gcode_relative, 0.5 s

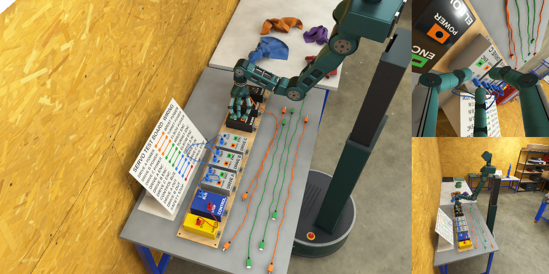R 433 158 151, -32 57 -76, -44 62 65, 31, tips 0 -24 152, 21 12 152, -21 12 152. Base. Camera -170 1250 1556, 37 -50 -78, -84 -55 -5

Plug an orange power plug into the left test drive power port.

G91 G1 X-96.1 Y84.6 Z-13.6 A0.5 B11.7 C-17.4 S31.3
